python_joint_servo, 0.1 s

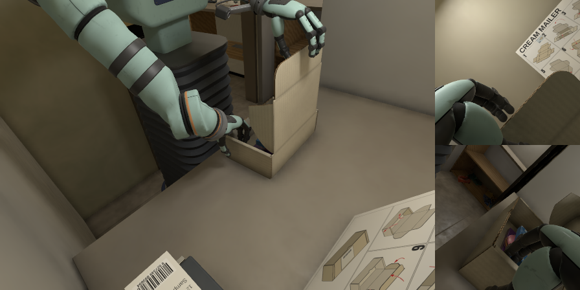R joints 86 56 -129 81 -2 44 45, 459 -229 894, 1 14 -99, 5 99 14, 36, tips 13 15 105, 17 63 106, 4 63 105. L joints 83 11 -69 80 50 -100 113, 553 -122 1095, 38 -3 -92, -92 6 -38, 40, tips 13 -13 105, 18 -66 105, 3 -65 105. Torso joints 335. Base. Camera 775 -571 1286, -57 52 -63, 74 66 -12
right.servo_j([1.507, 0.986, -2.243, 1.418, -0.037, 0.776, 0.786])
right.gripper.move(0.036)
right.move_thumb(0.013, 0.015, 0.105)
right.move_index(0.017, 0.063, 0.106)
right.move_middle(0.004, 0.063, 0.105)
left.servo_j([1.450, 0.185, -1.204, 1.404, 0.875, -1.743, 1.980])
left.gripper.move(0.040)
left.move_thumb(0.013, -0.013, 0.105)
left.move_index(0.018, -0.066, 0.105)
left.move_middle(0.003, -0.065, 0.105)
torso.move(0.335)
base.move(0.000, 0.000, 0.000)

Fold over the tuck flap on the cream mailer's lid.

right.servo_j([1.507, 0.986, -2.243, 1.420, -0.036, 0.775, 0.787])
right.gripper.move(0.034)
right.move_thumb(0.013, 0.017, 0.105)
right.move_index(0.017, 0.060, 0.106)
right.move_middle(0.004, 0.061, 0.105)
left.gripper.move(0.038)
left.move_thumb(0.013, -0.016, 0.105)
left.move_index(0.018, -0.063, 0.105)
left.move_middle(0.003, -0.063, 0.105)
